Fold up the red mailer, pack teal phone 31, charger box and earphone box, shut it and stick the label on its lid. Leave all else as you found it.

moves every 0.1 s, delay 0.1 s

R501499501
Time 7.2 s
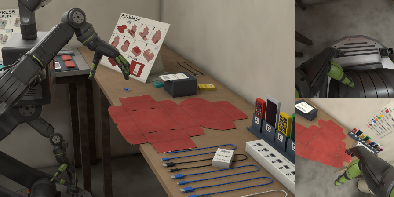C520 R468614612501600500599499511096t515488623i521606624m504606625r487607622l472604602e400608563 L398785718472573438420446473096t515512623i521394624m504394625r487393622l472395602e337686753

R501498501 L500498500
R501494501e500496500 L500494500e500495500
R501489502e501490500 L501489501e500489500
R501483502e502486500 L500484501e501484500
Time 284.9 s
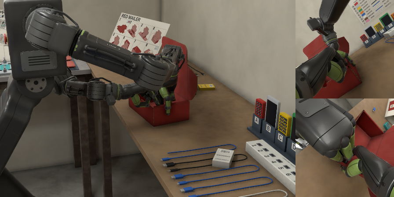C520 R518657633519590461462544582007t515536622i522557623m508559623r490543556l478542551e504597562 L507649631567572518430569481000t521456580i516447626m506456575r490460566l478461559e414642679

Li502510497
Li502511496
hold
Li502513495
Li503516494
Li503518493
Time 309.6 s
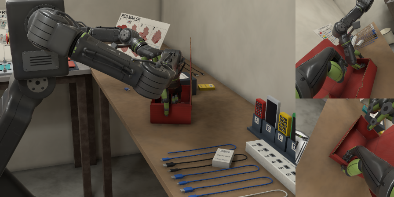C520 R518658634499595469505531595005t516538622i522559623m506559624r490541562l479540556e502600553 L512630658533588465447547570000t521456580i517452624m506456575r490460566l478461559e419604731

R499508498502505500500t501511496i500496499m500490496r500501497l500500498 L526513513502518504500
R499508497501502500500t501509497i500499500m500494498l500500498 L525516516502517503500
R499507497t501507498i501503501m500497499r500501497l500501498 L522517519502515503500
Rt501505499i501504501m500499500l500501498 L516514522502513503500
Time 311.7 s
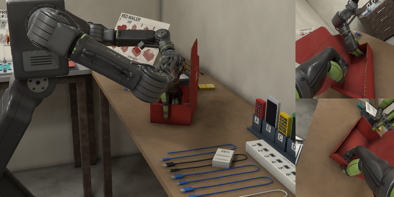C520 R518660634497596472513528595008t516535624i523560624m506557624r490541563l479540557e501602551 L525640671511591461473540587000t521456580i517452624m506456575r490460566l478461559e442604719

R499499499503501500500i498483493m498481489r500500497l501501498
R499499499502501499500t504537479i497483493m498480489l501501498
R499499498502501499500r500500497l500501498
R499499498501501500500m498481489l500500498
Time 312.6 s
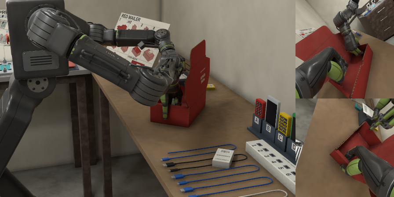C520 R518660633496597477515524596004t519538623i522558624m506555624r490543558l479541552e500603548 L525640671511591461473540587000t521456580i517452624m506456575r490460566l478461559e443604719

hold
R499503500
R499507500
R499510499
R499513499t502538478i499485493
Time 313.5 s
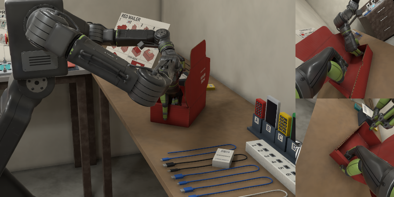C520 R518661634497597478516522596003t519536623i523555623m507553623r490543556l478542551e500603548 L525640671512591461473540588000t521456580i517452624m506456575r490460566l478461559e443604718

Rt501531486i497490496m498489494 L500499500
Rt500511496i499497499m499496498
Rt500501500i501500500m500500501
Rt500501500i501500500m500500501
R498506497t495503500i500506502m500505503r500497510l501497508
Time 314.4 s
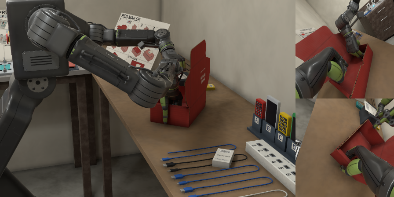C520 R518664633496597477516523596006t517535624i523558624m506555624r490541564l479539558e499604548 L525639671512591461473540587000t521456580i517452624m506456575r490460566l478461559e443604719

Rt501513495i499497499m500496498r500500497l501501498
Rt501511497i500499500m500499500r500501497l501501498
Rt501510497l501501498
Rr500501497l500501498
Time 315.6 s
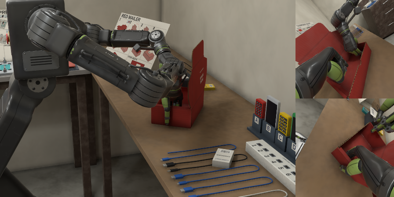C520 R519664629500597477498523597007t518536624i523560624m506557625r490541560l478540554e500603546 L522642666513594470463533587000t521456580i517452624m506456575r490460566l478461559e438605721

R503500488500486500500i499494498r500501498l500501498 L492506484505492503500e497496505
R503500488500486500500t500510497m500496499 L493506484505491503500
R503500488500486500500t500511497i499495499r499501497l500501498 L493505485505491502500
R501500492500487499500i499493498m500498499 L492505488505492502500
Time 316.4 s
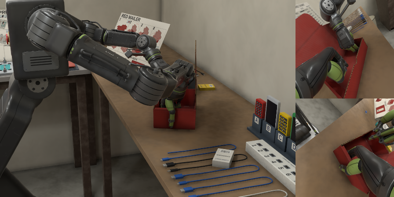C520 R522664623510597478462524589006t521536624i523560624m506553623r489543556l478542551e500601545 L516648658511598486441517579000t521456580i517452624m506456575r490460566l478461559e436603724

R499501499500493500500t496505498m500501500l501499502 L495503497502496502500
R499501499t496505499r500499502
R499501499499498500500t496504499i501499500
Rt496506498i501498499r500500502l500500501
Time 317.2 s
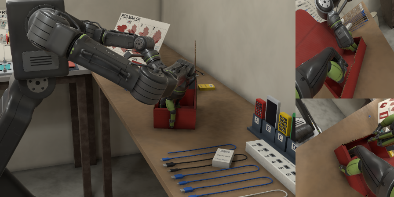C520 R522664623512597479455524586007t521535624i523560624m506555624r490542559l478541554e501601546 L515650657509599489438514578000t521456580i517452624m506456575r490460566l478461559e436603724

Rt497517494i499490497m499495498r500501498l500501498 L523505501500516500500
Rt496515495i499492498r500501498 L523507501500516500500
Rt496512496i500494498m500500499 L518519500500515500500
Rt495510497i500495499m500501501 L513528500500514500500
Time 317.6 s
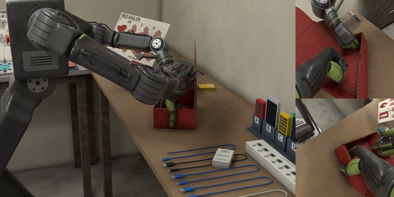C520 R522664623512597480454524586005t521536624i523560625m506551622r490543557l478542552e501601546 L525653657505599487458514590000t521456580i517452624m506456575r490460566l478461559e445603717

Rt495508497m500502501 L506526500
Rt495507498i500496499r500500499 L502516500500503499500
Rt494506498 L499511500
Ri500497499m500501500 L497509500501499499500
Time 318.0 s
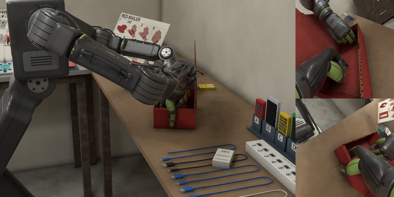C520 R522664623512597480454524586006t521535624i523560625m506552623r490543557l478542551e501601546 L528663657504599486467514593000t521456580i517452624m506456575r490460566l478461559e450607709

Rr500500501 L491506501501493500500e490501509
L484503502501487500500i500499500
Rt495509498i500495499m500499500 L479503502500485500500
Rt495511496i500494498m500498499r500500499 L477503500500484500500
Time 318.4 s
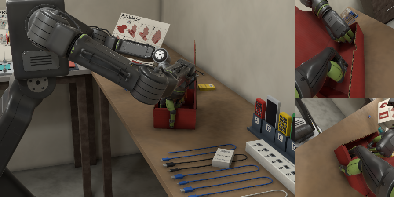C520 R522664623512597479455524586007t520535624i523560624m506553623r490543557l478542551e501601546 L524665658507599488456514589000t521456580i517452624m506456575r490460566l478461559e446608713

Rt495512496 L478502499500484501500i500498501
Rt495510497 L479502498500486501500
Rt495509498i500495499m500500501r500501499 L486502498500491500500
Rt496510497 Li500499500
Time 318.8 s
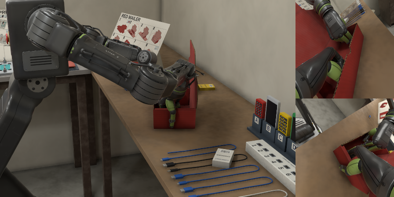C520 R522664623512597479454524586005t520535624i523560624m506552623r490543556l478542551e501601546 L516665658509599489438514577000t521456580i517452625m506456575r490460566l478461559e436608720

hold
Rt496507498i500496499m500501500 L497502498500500501500
Rt495505498i500498499m500502500 L497502499i499497501
Rt496503499i500499500r500500501 Li499497501
R499500500t499501500m500500501r500499500 Lt501500500
Rt500499500i500502500m500501500r500500499
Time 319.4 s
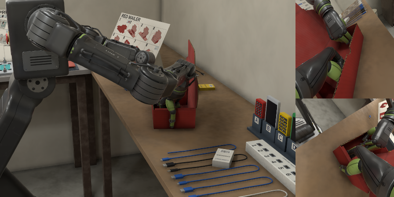C520 R522664623512597479454524586007t519535625i523560624m506554624r490543556l478542551e501601546 L516665657509599489437514577000t521456580i517453624m506456575r490460566l478461559e435608721

R499499500t500497500i500504500m500502500r500500499
Li499497501
hold
R499498499500501500500
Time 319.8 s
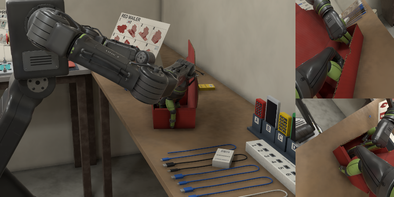C520 R522664623512597479454524586012t520532625i523562624m506556624r490543556l478542551e501601546 L516665657509599489437514577000t521456580i517453624m506456575r490460566l478461559e435608721

R499494499500507500500
R499490499499514500500e502494494 Lt499500500i499496501
R499488499499516499500
R499486498500517499500
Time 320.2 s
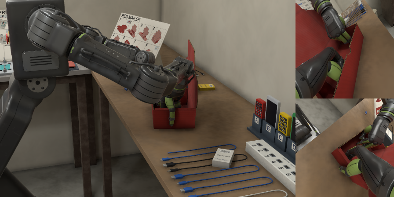C520 R521661623509597477466525591014t520532625i523564625m506557624r490543556l478542551e501600545 L516665657509599489437514577000t521456580i517453624m506456575r490460566l478461559e435608721

R499485498502517500500i500499500 Li499495501
R498485498504515501500i500495500m500498499
R498490498509509502500m500497498 Li499494502
R499495497514504502500t500501500m500496498
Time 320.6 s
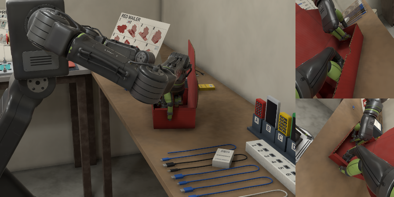C520 R521656623503598480487520597013t520532625i523561625m506558625r490543556l478542551e500598540 L516665657509599489437514577000t521456580i517453624m506456575r490460566l478461559e435608721

R500498496517501502500m500495498
R500499496517500502500i500498500 Lt501500500i499495501
R500500496517499502500m500495499
R500500496516499502500m499495498 Li499497501
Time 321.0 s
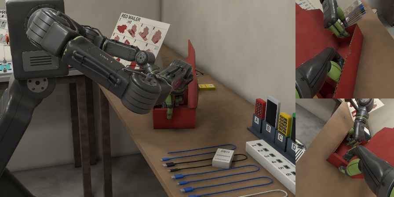C520 R521655623500600503489497599011t520532625i523559625m506557624r490543556l478542551e495602530 L516665657509599489437514577000t521456580i517451625m506456575r490460566l478461559e435608721

R500500497511500501500 Li499497501
hold
Rm500495498
Li499495501
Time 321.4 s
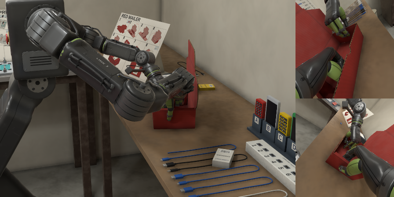C520 R521655622498599516489484598010t520532625i523559625m505556624r490543556l478542551e491605526 L516665657508599489437514577000t521456580i517452624m506456575r490460566l478461559e435608721

R500500499t495502499i500501500m501500500r500497510l501497508
R500503498t495503499m501502500r500498508l501498506
R499506497t495503499m501503500 Li499494502
R499508498t497502500r500500502l500500502
R499509499t499502500r500499503
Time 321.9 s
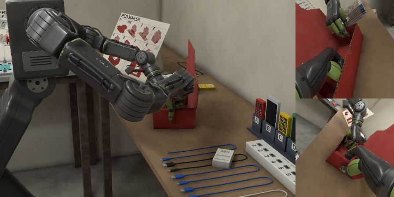C520 R521656622498599516489484598010t515534624i523560625m506558625r490541563l479540557e491605526 L516665657508599489437514577000t521456580i517452624m506456575r490460566l478461559e435608721

Rt501508498i500497499m500496499r500499502l500500501 Li499496501
R498508498t503515495i499494498m499493498r500500499l501501498
Rt503515495i499493498r500501498
Rt502513496i499495499r500501498l501501497 Lt499501500
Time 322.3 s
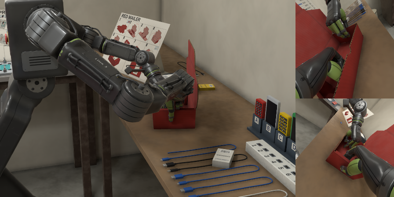C520 R521657622500599517488483598008t515535624i523559625m506557624r490541563l478540558e491605526 L516665657509599489437514577000t521456580i517451625m506456575r490460566l478461559e435608721

Rt502510497i500498500m500499500r500501498
Rt501508498i500499500r500501498l500500498 Li500499500
Rt501505499i500500499m501500500 L499503500
R498504499t500502500i500499500m500499500r500499500l500500501 L502503500t501499500
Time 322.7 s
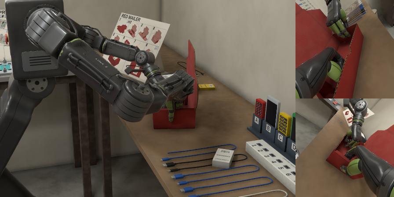C520 R521657622499599516488484598006t515536624i523557625m506556624r490544560l479540555e491605526 L516665657509599489437514577000t520456580i517451625m506456575r490460566l478461559e435608721

R498501499t500499500i499500500m500500499r500499501 L504503500i499498501
R498498499t500497500i500502500m499502500 L503502501i499496502
R498497500t500497500i500503500m499503500r500499501 L501502502i499497501
R498497500 Li499496501
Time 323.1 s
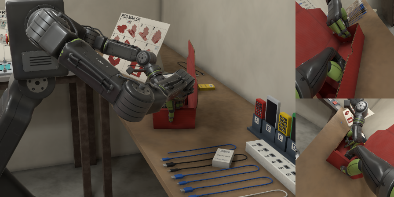C520 R521657622499599516489484598010t515534624i523560625m506558625r490544560l479540556e491605526 L517665657509599489437514577000t521456580i517453624m506456575r490460566l478461559e436608720

Rm500500499 Li499496501
Li499495502
Ri500499499
R499501500 Li499495502
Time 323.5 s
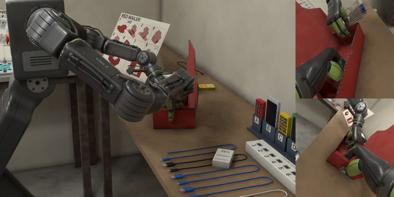C520 R521656622498599516489484598014t515532624i523562625m505560625r490543561l479541556e491605526 L517665657509599489437514577000t521456580i517453624m506456575r490460566l478461559e436608720

R499504500
R499505499i499498500
R499506499
R499506499r500500501
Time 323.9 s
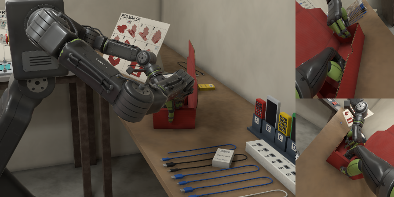C520 R521657622499599516489483598013t515532624i523561625m505560624r490543560l479541556e491605526 L517665657509599489437514577000t521456580i517452625m506456575r490460566l478461559e436608720

Ri500499499m500499499
R499506498
hold
Rt500500499r500499502
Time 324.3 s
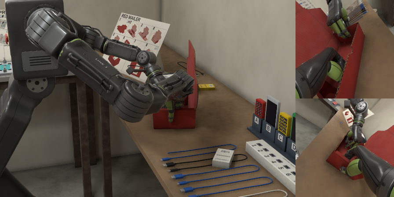C520 R521657622499599517488483598013t515532624i523561624m505559623r490544559l479541556e491606526 L517665657509599489437514577000t521456580i517452625m506456575r490460566l478461559e436608720

Rr500499503
Rm501499500 L500502500
R499504498i500499500 L504502500
R499503498t500499500i501503501m501502501r500497508l500499504 L507502500
R499503498t501505499i500501500m500500501r500497505l500499503 L506502500
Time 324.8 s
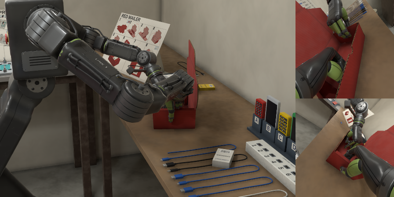C520 R521657622500599517488484598014t515532623i523561624m506560624r490543560l479541556e491606526 L517665657509599489437514577000t521456580i517453624m506456575r490460566l478461559e437608720

Rt500499501i501501501m500503501r500499503 Li499494502
Rm500503501r500500503
Rt500496501i500497500m500501500r500499504
Rt501507498m500496499r500499503
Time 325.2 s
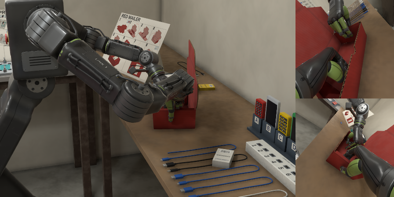C520 R521656622499599517488483598017t515532624i524564625m506563625r490541563l478539559e491605526 L519665657509599489437514577000t521456580i517453624m506456575r490460566l478461559e438608719

Rt503524491i498489496m499487495r500500501l501500498
Rt505537482i497482493m499481491r500501498
Rt505537480i497482492m499483491r500501497l501500497 Li498494502
Ri498486494m499487493r500501498
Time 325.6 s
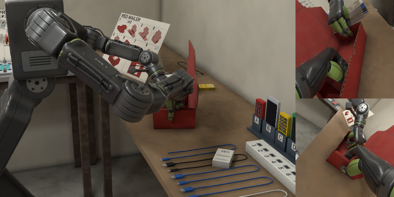C520 R521657622500599516488484598004t516537623i523557623m506555623r490542563l479540557e491605526 L519665657509599489437514577000t521456580i517453624m506456575r490460566l478461559e438608719

Rt504533483i498488495m497489494r500501498l500500498
Rt502528487i498490496m497491496r500501497l500500498 Li498494502
Rt502522490i499493497m498493497l500501498
Rt501517493i500495498m500495498r499501498l500501498
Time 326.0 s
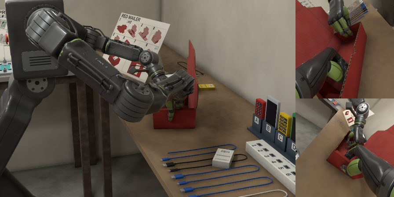C520 R521657622499599516488484598003t516538622i523557624m506555623r490543560l479540555e491605526 L519665657509599489437514577000t521456580i517452625m506456575r490460566l478461559e438608719

Rt501512496i500497499m499497499r499500498l500501498
Rt500510497l500501498 Li498493502
Rt500509497i499497499m500497499r500500498
Rt500511496l500501499 Li498494502
R499506501499500500500t501513495i499495499m500495498r500500499 Li499496501
R499509501498500500500t501516494i499494498m500494498
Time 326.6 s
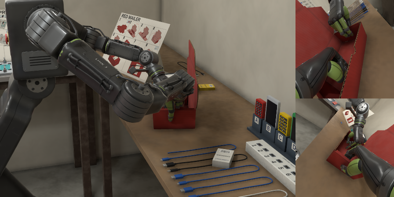C520 R521657621499599516489484598005t515538623i523558624m506557624r490544556l478542551e491605526 L519665657509599489437514577000t521456580i517452625m506456575r490460566l478461559e438608719

R498512501497500500500t501518493i499493498m499493497
R498515501497500500500t502518493i499493497 Li499495501
R498515500 Li499497501
Li499497501
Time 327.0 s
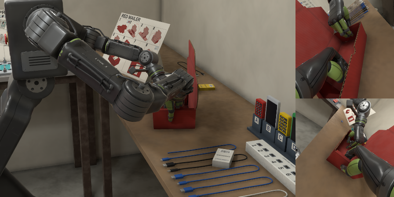C520 R521657622500599514489486598004t516538622i523557624m506556623r490544555l478542551e491605526 L519665657509599489437514577000t521456580i517451625m506456575r490460566l478461559e438608719

Li499496501
Li499498501
hold
hold
Rt501509497i500497499m500497499
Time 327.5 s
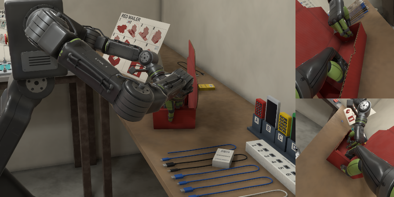C520 R521657622501599514488487598004t516538622i523558624m505556623r490544555l478542551e491605526 L519665657509599489437514577000t521456580i517451625m506456575r490460566l478461559e438608719

Rt499500500i500499500m500499500
Rt500498500i500502500m500502500
hold
R498513499i500501500m500501500
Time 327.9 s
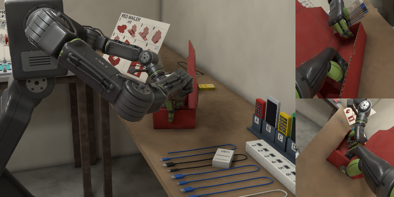C520 R521658622501599514488487598008t516534623i523558624m506557623r490544554l478542551e491605527 L519665657509599489437514577000t521456580i517451625m506456575r490460566l478461559e438608719

Ri500498500 Li499498500
Rt500503499
Rt500504499r500501502
Li499494501
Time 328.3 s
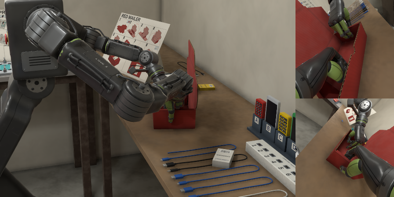C520 R521658622502599514488487598009t516534623i523558624m506557624r490543554l478542551e491606527 L519665657509599489437514577000t521456580i517451625m506456575r490460566l478461559e438608719

Rt500505499 Li500501500
Li500502499
Rt500505499 Li500504499
Rt500506499 Li501504498
R498509498t500503499i500502500m500503500r499501502e501500502 Li501505498
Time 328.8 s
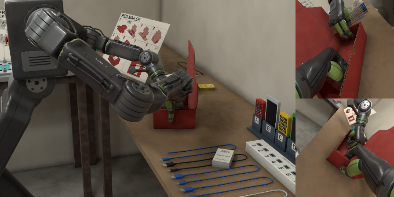C520 R521658622502599514488487598008t516534623i523557624m506557624r490544555l478542551e491606527 L520665657509599489437514577000t521456580i517451624m506456575r490460566l478461559e438608719

R498503498 Li501506498
R498498499498500503500t499498500i500507501m500507501r500500505l501499502 Li500501500
R498493500t499495500i500507501m500506501r500498508l500499503 Li501505498
R498488501498500501500t498490501i501508501m500508501l501497504
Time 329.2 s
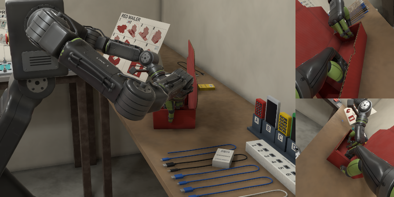C520 R521658622501599513488487599009t516535623i523560624m506560624r489544556l478542551e492604526 L520665657509599489437514577000t521456580i518455623m506456575r490460566l478461559e438608719

R499485501498500500500t499491501r500497505l501498503 Li501504498
R498488500498500500500i501503500r501498503l501500502 Li501504498
Rt500497501m501502501l500500502 Li501504498
Ri500501500l501499502 Li500504498
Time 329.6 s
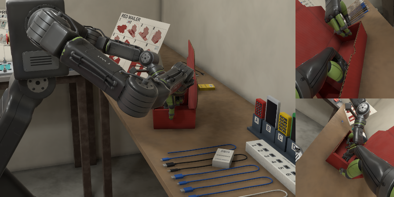C520 R521653622499600509488491599028t515525624i524569625m506569625r490541564l479539556e493602526 L520665657509599489437514577000t521456580i519459621m506456575r490460566l478461559e438608719

R500499500r500500501l501499503 Li500504498
Li500503499
R499490501t500497500i500503501m500502500 L499492501
R499475500l500501501 L499478501i500501500
